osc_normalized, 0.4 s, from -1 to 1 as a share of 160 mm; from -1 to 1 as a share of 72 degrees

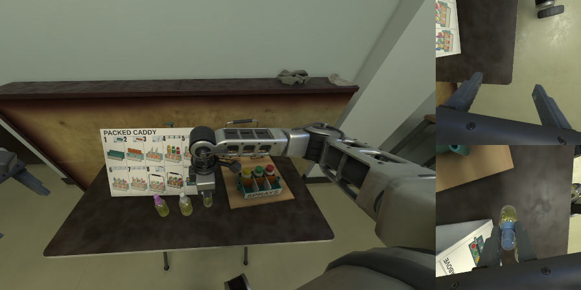R 378 -78 97, 0 0 -100, -98 22 0, 20. L 370 301 241, 0 0 -100, -90 44 0, 75. Base. Head -19 41. Camera 120 -28 526, 71 -25 -66, -33 -95 0

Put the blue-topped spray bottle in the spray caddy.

[-0.011, -0.270, 0.299, 0.000, 0.000, 0.000, 1.00, 0.000, 0.000, 0.000, 0.000, 0.000, 0.000, -0.37, 0.000, 0.000, 0.000, 0.000, 0.000]
